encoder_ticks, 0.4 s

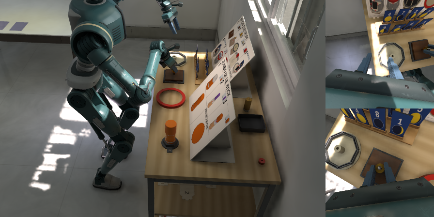R joints 42 14 -68 112 -154 86 40, 410 58 57, 42 31 -85, 60 -80 1, 25. L joints 76 86 -80 129 -104 62 23, 412 315 159, 43 -17 -89, -38 -93 -1, 46. Torso joints 388. Base. Camera 413 -1415 1087, -3 74 -67, 100 6 2
2531,2212,1271,3325,297,3030,2508,25,2911,3032,1141,3515,867,2758,2312,46,388,0,0,2048

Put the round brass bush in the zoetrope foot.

2511,2221,1255,3302,274,2989,2504,19,2911,3031,1141,3514,867,2758,2311,46,388,0,0,2048
